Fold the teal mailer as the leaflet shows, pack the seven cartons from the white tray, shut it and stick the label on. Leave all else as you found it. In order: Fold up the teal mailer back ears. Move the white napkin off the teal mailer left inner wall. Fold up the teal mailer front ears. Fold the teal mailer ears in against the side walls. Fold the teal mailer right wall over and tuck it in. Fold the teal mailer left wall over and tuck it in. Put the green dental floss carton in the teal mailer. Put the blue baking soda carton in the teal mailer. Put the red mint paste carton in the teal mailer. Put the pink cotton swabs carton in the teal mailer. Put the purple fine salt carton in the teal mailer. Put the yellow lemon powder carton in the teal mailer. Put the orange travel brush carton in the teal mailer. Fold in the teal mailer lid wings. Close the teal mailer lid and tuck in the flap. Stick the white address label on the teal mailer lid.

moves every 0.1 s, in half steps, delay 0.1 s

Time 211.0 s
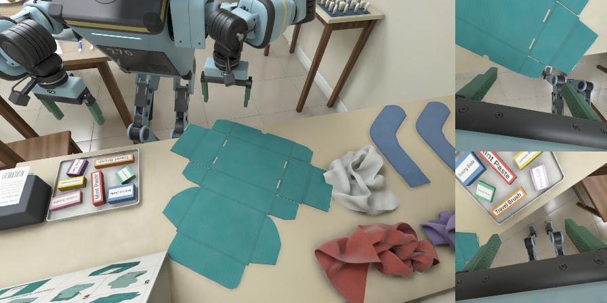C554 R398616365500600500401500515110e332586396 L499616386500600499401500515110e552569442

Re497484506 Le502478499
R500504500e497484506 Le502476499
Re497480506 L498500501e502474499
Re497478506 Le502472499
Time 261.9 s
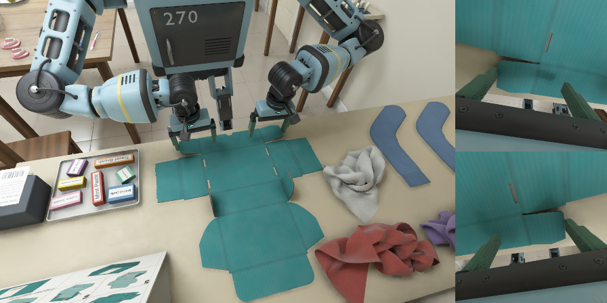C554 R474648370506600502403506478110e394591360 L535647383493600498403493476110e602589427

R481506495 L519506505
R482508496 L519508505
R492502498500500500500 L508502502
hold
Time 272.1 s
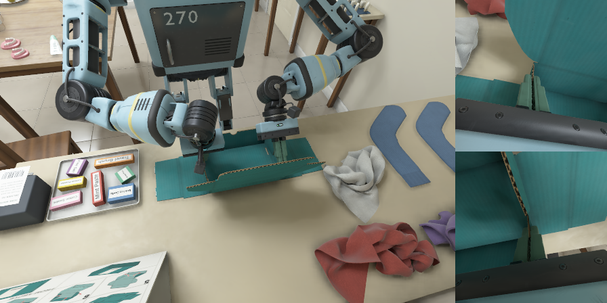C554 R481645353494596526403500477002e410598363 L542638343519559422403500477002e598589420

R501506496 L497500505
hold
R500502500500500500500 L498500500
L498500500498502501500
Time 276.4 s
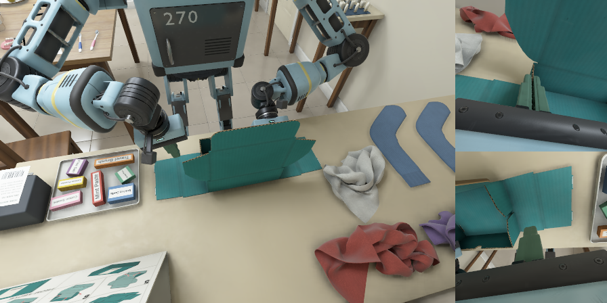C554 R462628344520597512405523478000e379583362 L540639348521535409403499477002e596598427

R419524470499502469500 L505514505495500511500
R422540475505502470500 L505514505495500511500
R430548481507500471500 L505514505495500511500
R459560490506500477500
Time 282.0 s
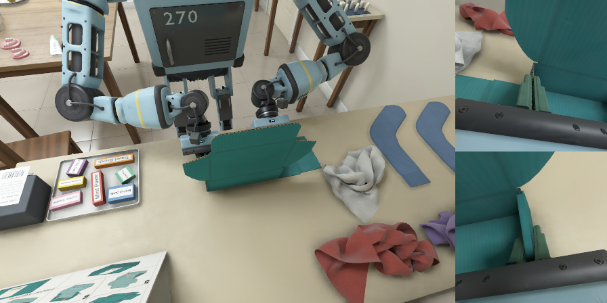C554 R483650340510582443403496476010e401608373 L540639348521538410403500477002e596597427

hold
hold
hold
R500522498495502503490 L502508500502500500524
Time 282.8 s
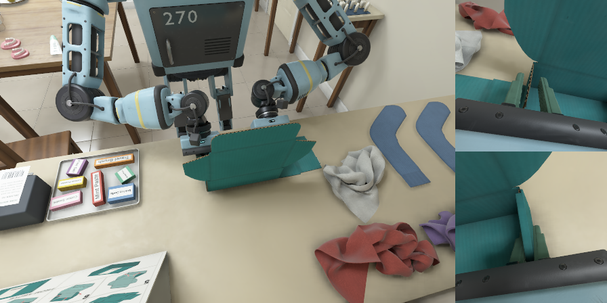C554 R483650340510583445403497477009e401608373 L540639348521539410403500477026e596597427

hold
L503490503514498503500e508484492
L502464511535498508500
L505446515548502514474
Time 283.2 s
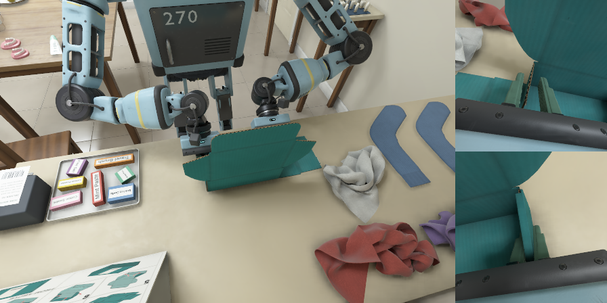C554 R483650340510583445403497477009e401608373 L540637349521546414403500476026e597596426

L513452522554504517500
R500514500496500501500 L527466525553506521500
R497502503497500497500 L542482529552508525500
R497494505498500493500 L554492531551510529500
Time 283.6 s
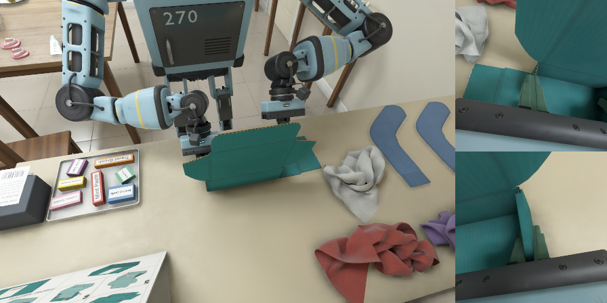C554 R483650341511583445403497477008e401608373 L544628354510577437402495479000e604583425

L558494534550508531500
R500496502499500496500 L558492534550508533500
R500500500501500494500 L560494533549508534500
R498500500504500491500 L566500532545508535500
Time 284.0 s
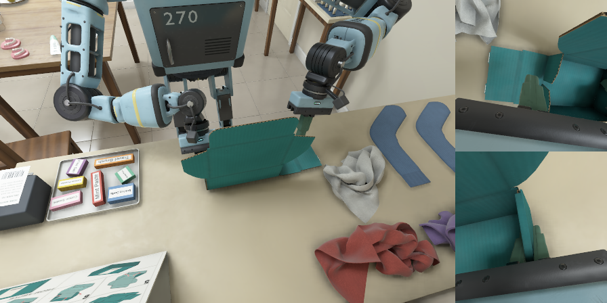C554 R483649341514582444403500477008e399608374 L556626361487594468404480481000e613570434

R498502500505500489500 L574512534536508537500
R498502500503500488500e481496502 L583526532522506538500
R500500500503500488500 L586540527506504536500
R498500500502500490500 L570554519496502532500
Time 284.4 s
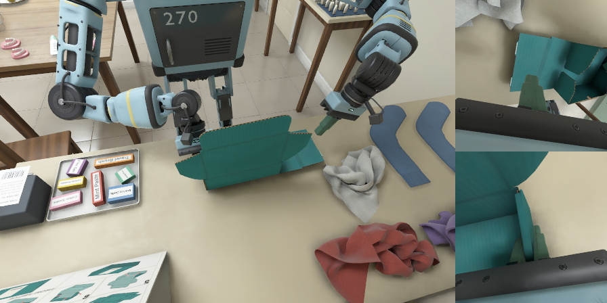C554 R482650341520582446403508477008e395608375 L572630368460591490411459479000e617565444

L536568511496500524500
L503576503496500518500
L479576495498500510500
L470560495499500504500
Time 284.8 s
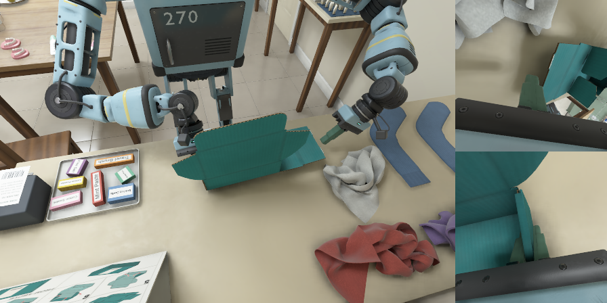C554 R482650341522581446403512477008e393608375 L579644370445583487420444481000e616569448

L482530498
hold
L500500500500500500500
hold
hold
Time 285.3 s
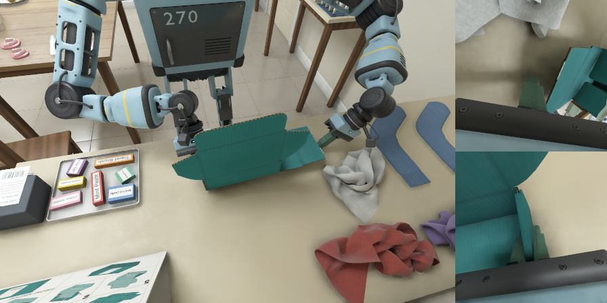C554 R482650341522581446403511477008e393608375 L575650369444582487420443481000e615573445

hold
hold
R501500502
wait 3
L477488494e502492492
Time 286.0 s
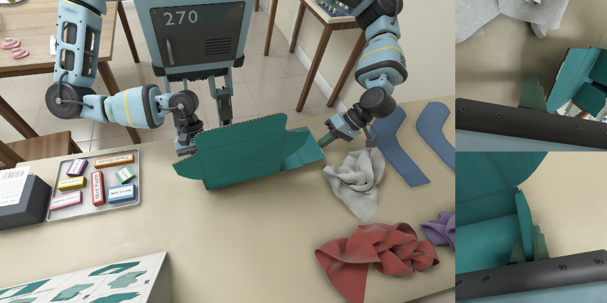C554 R482650341522581446403511477008e393608375 L575650369444582487420443481000e615573445

L453472489500500498500
L447460487501500494500
L451454490502500492500
R511498505500500502500 L449452490502500492500
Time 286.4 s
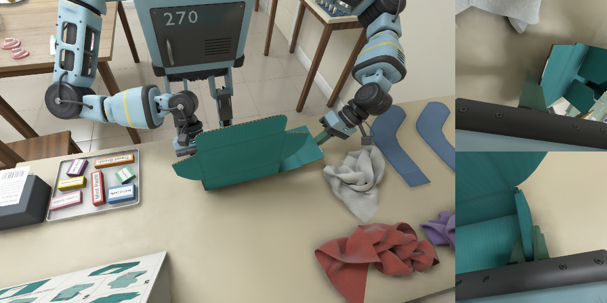C554 R481650341520582446403509477008e393608375 L569644367446583487419445481000e615571444

R513498505499500506500 L449454488502500492517
R510498502496500509500 L452458486499500494500
R510498502496498507500 L454464487495498497537
R505498503499498506500 L464476487491494496500
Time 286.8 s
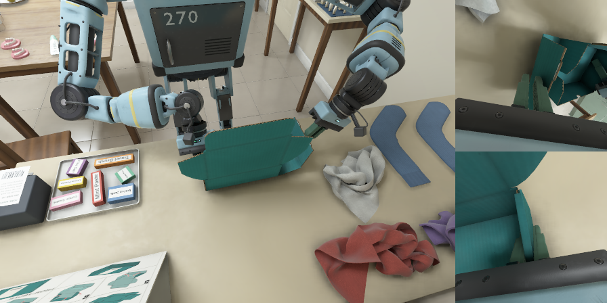C554 R482650341514582445402502478008e398608374 L559634365451586488416450480016e615569440

L473486485486492497529
L477496484482490500500
L478504482479486501526
L474510481477484501500
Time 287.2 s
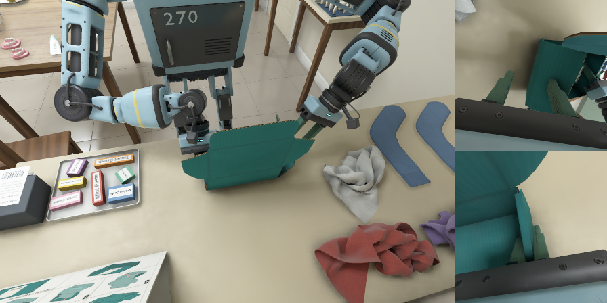C554 R482650341511582444402499478008e399608374 L552631362454586477416450481059e615569440

L470512480475484502500
L464512479473484502497
L460508478473484502485
L458506478475484500500e486534490
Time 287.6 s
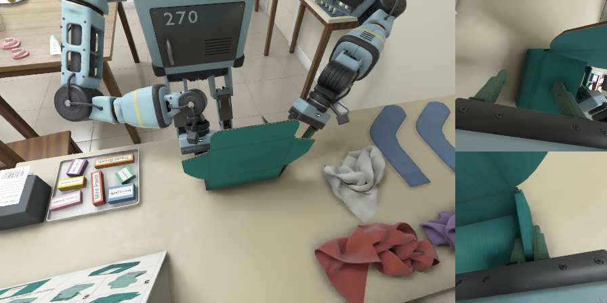C554 R483650341512582444402499478008e400608374 L546633358457579457419445481078e614573442

L459508476478484497492e481542485
L460510480480484491500
L462512485483486486500
L473512492491492477500
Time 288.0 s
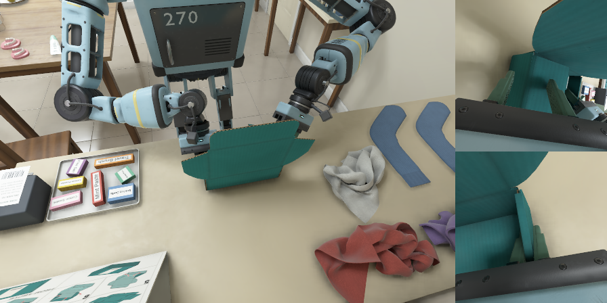C554 R482650341512582444402499478008e399608374 L537634353464571439420444481056e610582440

L485512494502496467500
L491514496507498463500
L492516498509500463504
L494516499511502464500
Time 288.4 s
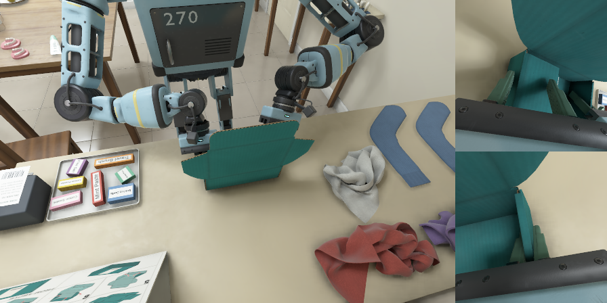C554 R482650341511583445402499478008e399608374 L533636352483575437410462479057e604589432

L498520500511502464500e466512446
L502526500509500463497e464510452
L506534501508500465482
L514538503508500477500
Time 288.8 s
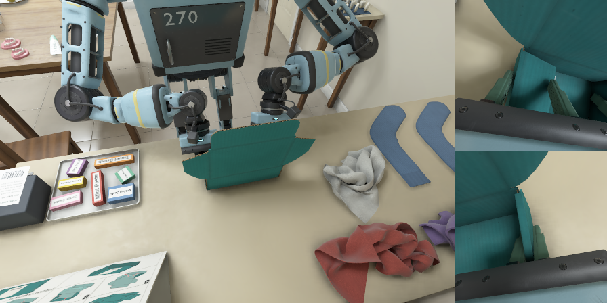C554 R483650341512582445403499478008e400608374 L533640352504581442403489477058e597592422

L515544508506502491479
L531530509504502493500
L535512510504502491470
L527504507
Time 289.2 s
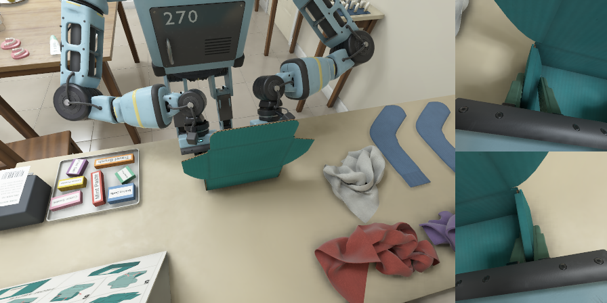C554 R483650342512583445403499477008e399608374 L537645353514582444403501478025e595594421

L518506504
L508508502
L502510500504500493500
hold
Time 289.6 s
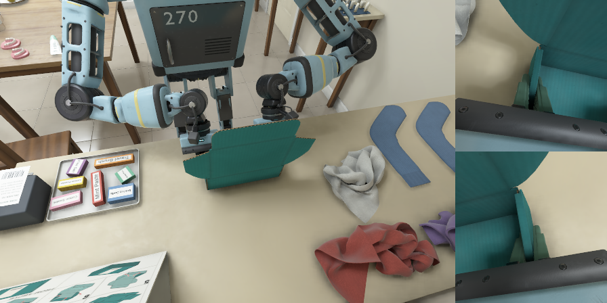C554 R483650342512583445403499477008e400608374 L539645353515582444403502478009e597593423

hold
hold
R500502498497500497509 L501518502503498495509
R500506498 L500526502
R500510500 L498534501
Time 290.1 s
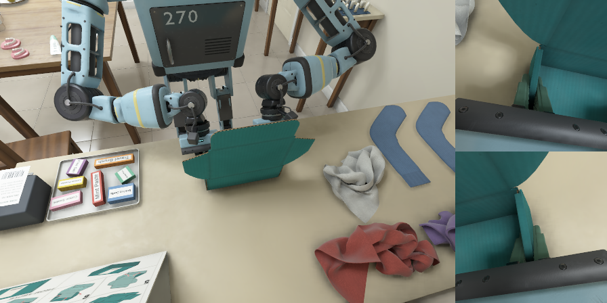C554 R483650341512583445403499477009e399608374 L539645353515582444403503478009e596593422

R500516500 L500536502503500497509
R500520500 L500538502
R500526500 L498532500
L498528500
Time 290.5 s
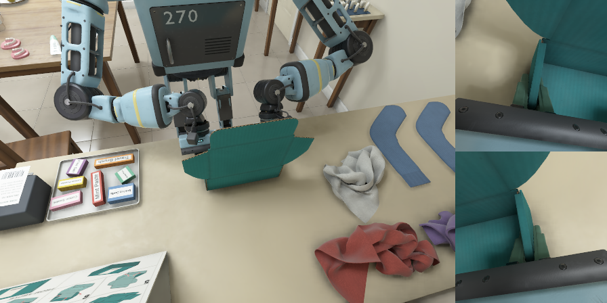C554 R483650341513582445403500478009e399608374 L539649353516581444403504477011e595595423

L498526500
Le495506497
hold
hold
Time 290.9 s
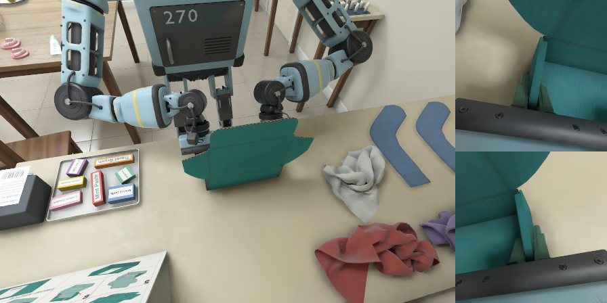C554 R483650341513582445403500478009e399608374 L539650354516583446403504477010e595594422

R500514502498500500504 L500512498496502501504
R500500502498502500500 L500500498494504507500
R500482498e502494490 L501482496
R503466488 L501468488494502501504
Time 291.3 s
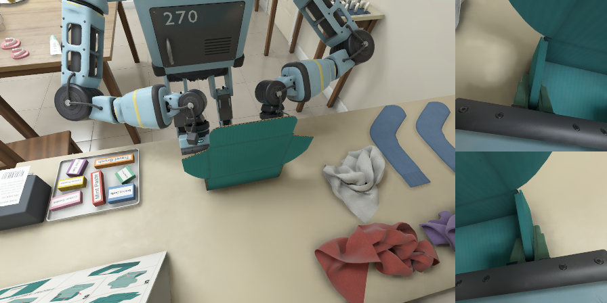C554 R483650341512583445402500478009e399608374 L539650354513583446403501478009e596594423

R505470472 L502470474
R506484456 L505482460
R508492448502500500500 L505492452
R507494446 L506494450e490488473
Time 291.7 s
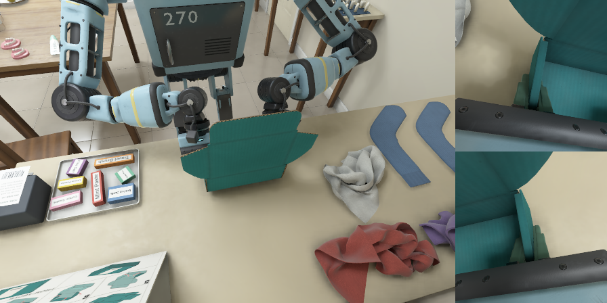C554 R483645336512582444403499478009e400606371 L540645348513582444403500478009e596592420

R506496448 L506496450500502500500
R507496452500500498500 L505496454
R503498470 L503498472500500500500
R502500490
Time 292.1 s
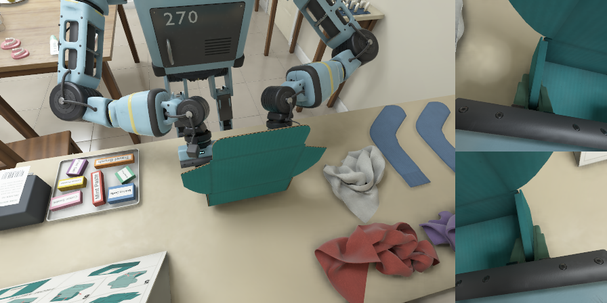C554 R485643325513582444403499477009e402603368 L541643337513582444403500477009e594590415

hold
hold
R500502500 B500499500
B498496500
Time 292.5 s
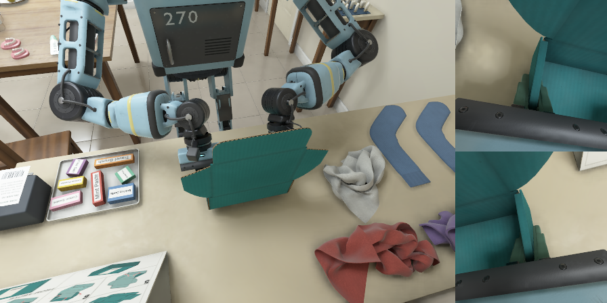C554 R485643323513582444403499477009e403602367 L541643336514582444403500477009e593590414

B495490500
B493484501
B490477501
B488472501
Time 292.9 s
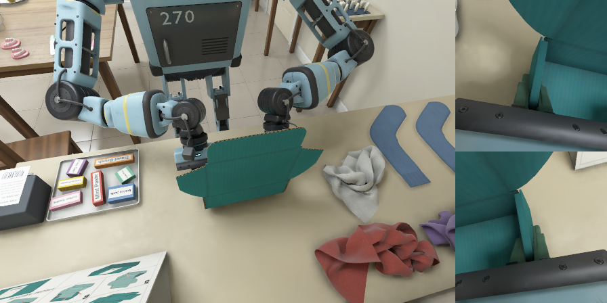C554 R481643324513582444403499477009e399602368 L538643337513582444403500477009e589590415

B486469501
B485467502
B485466502
B485466501
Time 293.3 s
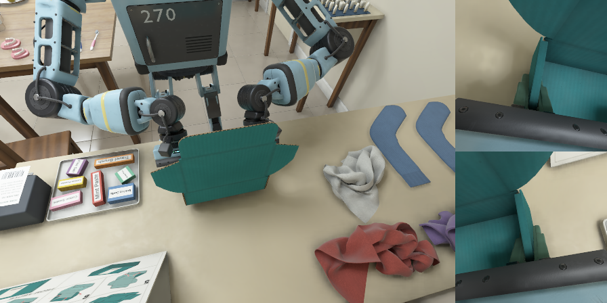C554 R468643327513582444403499476009e385602370 L524643340514582445403500476009e575590418

B486468501
B488472501
B490478501
B492483501
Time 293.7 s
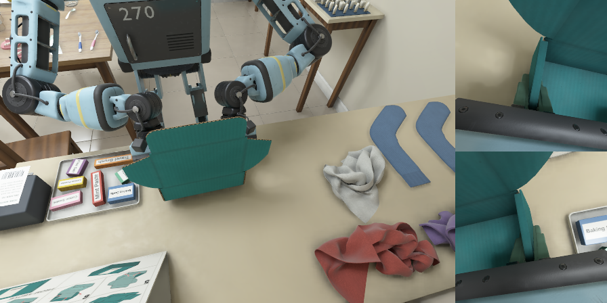C554 R453643330514582444403500476009e370602373 L509643343514582445403500476009e561590421

B495490501
hold
hold
R504504499500500500500 L504504499500500500500 B500500500
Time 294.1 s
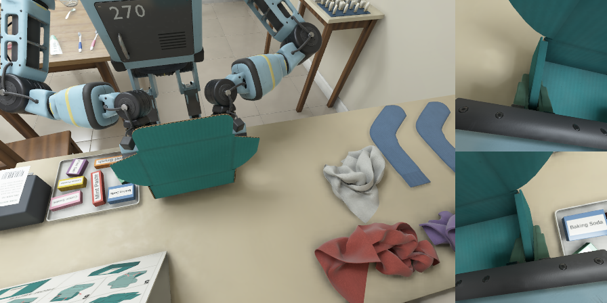C554 R448643331514582444403500476009e365602374 L504643344514582445403500475009e555590423

R500518500 L500518500
R496532501 L496530501
R498532501 L498532501
R502522500500500500521 L502522500500500500521
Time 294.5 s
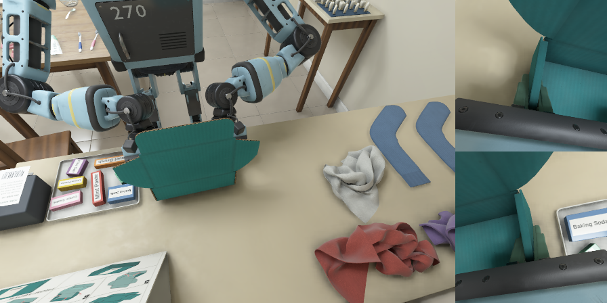C554 R448647331514582444403500476009e365604375 L504646344514582445403500475009e554592423

R502510500 L502512500
hold
hold
hold
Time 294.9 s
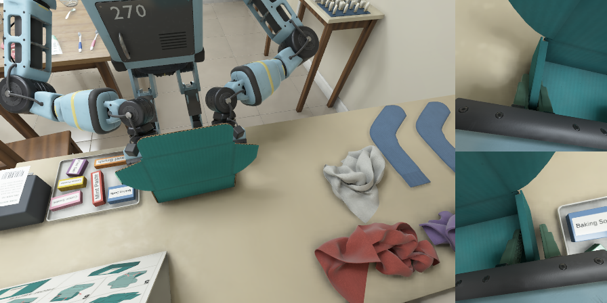C554 R448649331514582444403500475030e365604376 L504649344515582445403501475009e554593424

hold
hold
hold
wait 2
R495474519 L495470521
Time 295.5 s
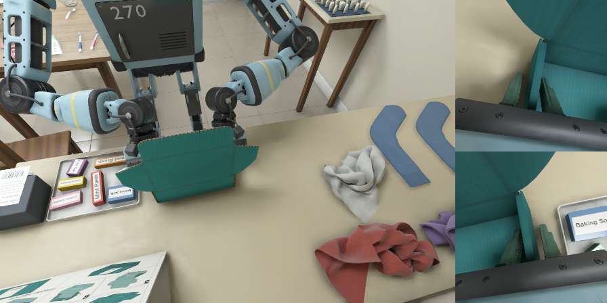C554 R448650331514582444403500476030e365605376 L504649344514582445403500475030e554593424

R490446539 L491438543
R487430544e485488492 L494420550498504500500e530470512
R483434541502498500528e486484488 L500424549502510499500e534462513
R470438530509488504500e471474484 L517436537507526496500e544450521
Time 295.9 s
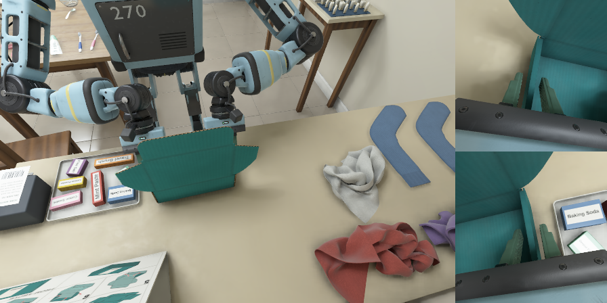C554 R446640337514582444403500475030e363603375 L502639352514582444403500477030e558590426

R452446517516478510500 L537448526512542493500
R439456503521470514500 L547456520515550491500
R433468497525464515500 L548462516514552493500
R426486500528462513500 L548466516514550493500
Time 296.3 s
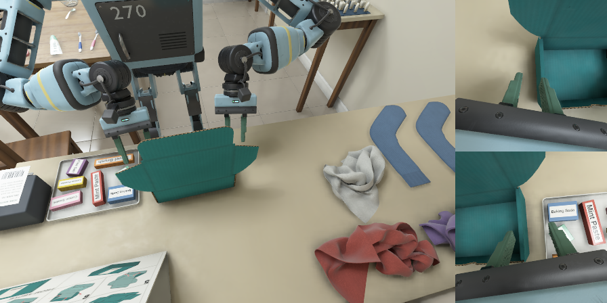C554 R437629342516588455408497461058e354597372 L509627358503586449400506504030e568578432

R426508506526464513500 L548466514514550493500
R445544505520472511500 L548466514515552491500
R468570504515480508500 L549468510515552491510
R485554502509490504500 L547472503514550493500
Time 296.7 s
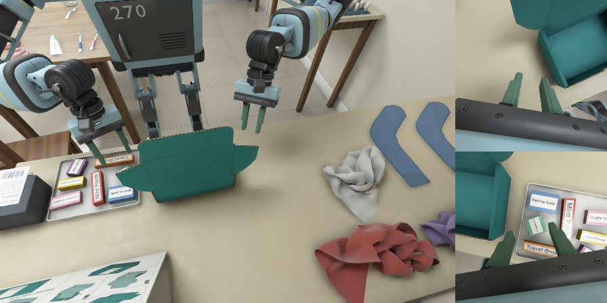C554 R423631343517596476421499439058e340590373 L519619362490591459409508541030e575566441

L544474497514550493500
L542476488515552491500
L542478482515552491500
L539480475515552491500
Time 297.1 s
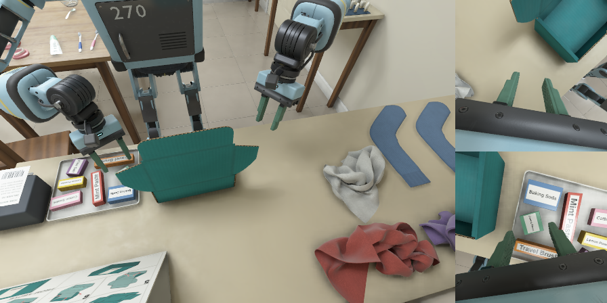C554 R421637343516597481424500435058e339591375 L529613361482595475431507573040e577561441

L539482469513550491500e485486453
L537484466512550493500e481484446
L537484468512548493500
L521490481510530494500
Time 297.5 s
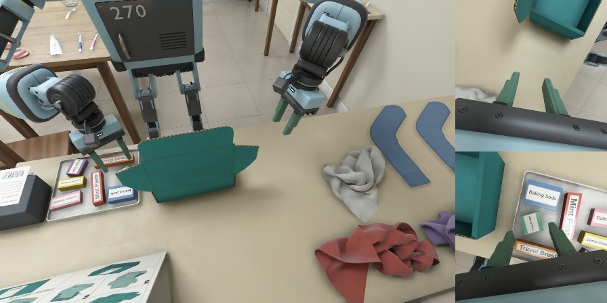C554 R421637343516597480424500436058e339591375 L537609355481598491464501593040e574558432

L508496494503510497500
hold
hold
hold
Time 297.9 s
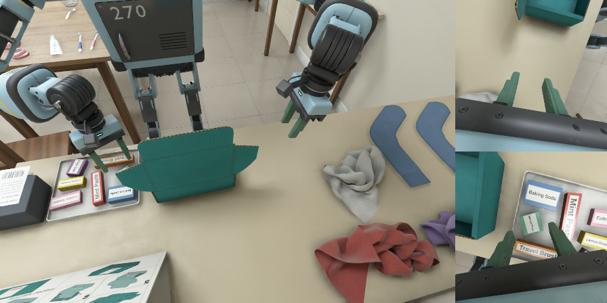C554 R421637343516597480424500436058e339591375 L540607352482598498477498597040e571557427

hold
L500502498
R502500499 L502502499
hold
hold
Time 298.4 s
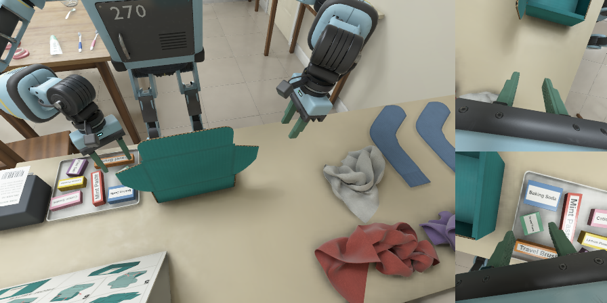C554 R421637343516597480424500436058e339591375 L540608352483598497476498597040e571557427

hold
R502526499500498500500
R505552495500496500500e502512507
R503554497
R500538498
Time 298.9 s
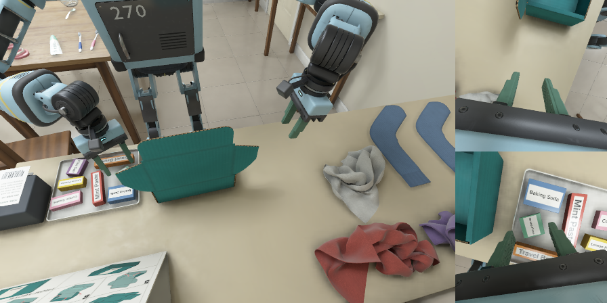C554 R422643342517597481425500434058e340593375 L540608352483598497476498597040e571558427

R500532500
R500528500
R500518500
hold
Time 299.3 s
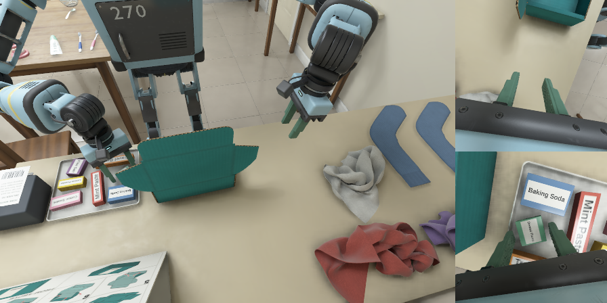C554 R422650342517597481425500434058e340595377 L540608352483598497476498597040e571557427

hold
R500500500498500500497
hold
R500500500500500500497
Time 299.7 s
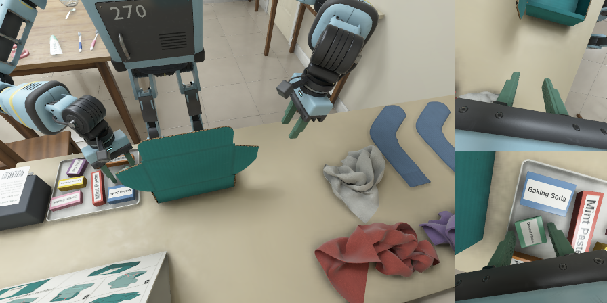C554 R422651342517597480425499434055e340595377 L540608352483598497476498597040e571557427

hold
R500500500500500500497
hold
R500500500500500500497
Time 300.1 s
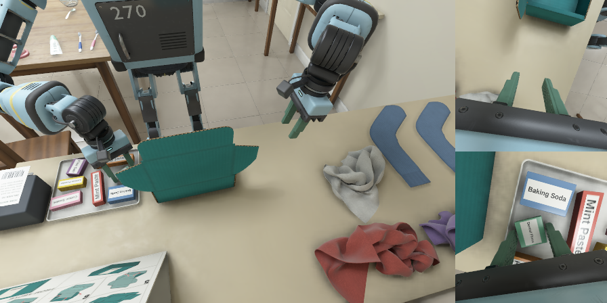C554 R422651342517597480425500434049e340595377 L540608352483598497476498597040e571557427

hold
R500500500500500500497
hold
R500500500500500500497
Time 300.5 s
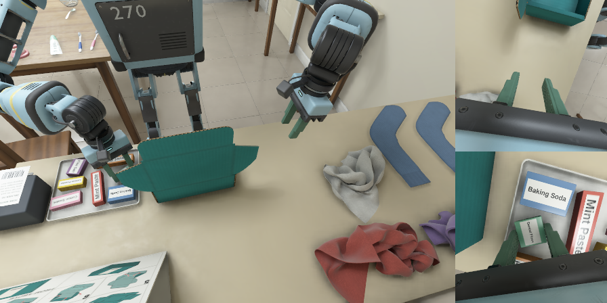C554 R422651342517597480425500434043e340595377 L540608352483598497476498597040e571557427

hold
R500500500500500500497
R500500500500500500497
R500500500500500500497
hold
R500500500500500500497
R500492500
R500460500500502500500
R500424500500506500500
R504406499500508500500
